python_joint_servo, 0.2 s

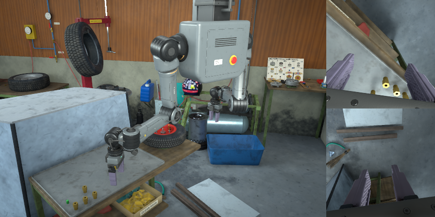R joints -14 -9 32 106 -52 -90 -81, 299 -341 112, 1 0 -100, -98 -18 -1, 40. L joints 7 -13 110 106 -66 -92 4, 34 518 116, 1 0 -100, -74 67 0, 94. Torso joints 642. Base. Camera -940 876 837, 79 -50 -35, -54 -84 -1
right.servo_j([-0.239, -0.150, 0.556, 1.857, -0.904, -1.567, -1.418])
right.gripper.move(0.040)
left.servo_j([0.119, -0.234, 1.919, 1.843, -1.144, -1.600, 0.069])
left.gripper.move(0.094)
torso.move(0.642)
base.move(0.000, 0.000, 0.000)

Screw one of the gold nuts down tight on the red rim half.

right.servo_j([-0.239, -0.150, 0.554, 1.857, -0.904, -1.567, -1.417])
left.servo_j([0.090, -0.225, 1.853, 1.820, -1.065, -1.598, 0.177])
left.gripper.move(0.054)
